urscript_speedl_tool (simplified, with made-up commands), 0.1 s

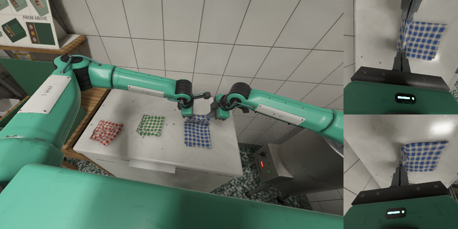R 203 530 412, -24 94 25, -7 24 -97, 2. L 100 528 419, 28 94 21, -10 25 -96, 2. Base. Head 9 52. Camera 655, 0 79 62, 100 0 0

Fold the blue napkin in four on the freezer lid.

right: speedl(in_tool([0.004, 0.084, 0.001, 0.12, -0.01, -0.08]), a=5)
right: rq_move(248)
left: speedl(in_tool([0.002, 0.088, -0.002, 0.09, -0.04, -0.04]), a=5)
left: rq_move(248)
set_base([0.000, 0.000, 0.00])
set_head([0.00, 0.00])
